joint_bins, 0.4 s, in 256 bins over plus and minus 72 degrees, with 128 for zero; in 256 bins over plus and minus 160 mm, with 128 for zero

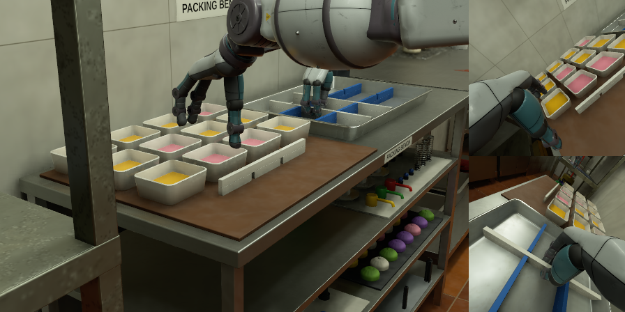R joints 78 36 -77 66 104 -69 -68, 773 -191 36, -1 -9 -100, 1 100 -9, 11, tips 22 43 153, 30 74 155, 5 74 154. L joints 31 87 -30 107 75 -39 12, 622 535 178, 13 -1 -99, -97 19 -13, 111, tips 21 8 153, 30 -123 155, 5 -124 154. Torso joints 559. Base. Camera -26 1367 479, 55 -77 -32, -81 -58 0

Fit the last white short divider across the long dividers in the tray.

129 129 129 130 128 127 130 32 128 127 128 128 128 128 128 128 128 128 128 128 128 128 128 128 238 128 128 128 128 128 128 128 128 128 128 128 128 128
